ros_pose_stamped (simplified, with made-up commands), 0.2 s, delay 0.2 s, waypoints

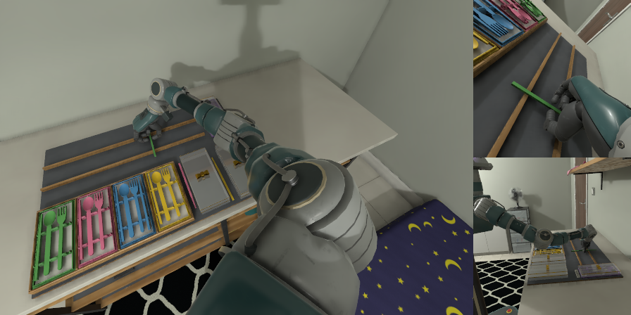R 655 -281 15, 2 5 -100, 52 85 6, 4, tips 17 33 107, 18 61 108, 6 44 74, -10 40 66, -22 39 59. Base. Head -56 55. Camera 95 -64 609, 32 -47 -82, -83 -56 0
pose: {position: {x: 0.6553, y: -0.2811, z: 0.0152}, orientation: {x: 0.270, y: 0.963, z: 0.028, w: 0.005}}
gripper: {position: 0.0044}
thumb: {thumb_x: 0.0175, thumb_y: 0.0329, thumb_z: 0.1068}
index: {index_x: 0.0183, index_y: 0.0612, index_z: 0.1076}
middle: {middle_x: 0.0062, middle_y: 0.0435, middle_z: 0.0741}
ring: {ring_x: -0.0097, ring_y: 0.0402, ring_z: 0.0660}
little: {little_x: -0.0216, little_y: 0.0393, little_z: 0.0593}
base: {forward: 0.0000, left: 0.0000, turn_left: 0.000}
head: {pan: -0.972, tilt: 0.960}

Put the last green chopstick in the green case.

pose: {position: {x: 0.6552, y: -0.2809, z: 0.0132}, orientation: {x: 0.270, y: 0.963, z: 0.028, w: 0.005}}
gripper: {position: 0.0050}
thumb: {thumb_x: 0.0174, thumb_y: 0.0328, thumb_z: 0.1068}
index: {index_x: 0.0183, index_y: 0.0605, index_z: 0.1075}
middle: {middle_x: 0.0062, middle_y: 0.0436, middle_z: 0.0744}
little: {little_x: -0.0218, little_y: 0.0393, little_z: 0.0591}
base: {forward: -0.0001, left: -0.0002, turn_left: 0.000}
head: {pan: -0.970, tilt: 0.960}
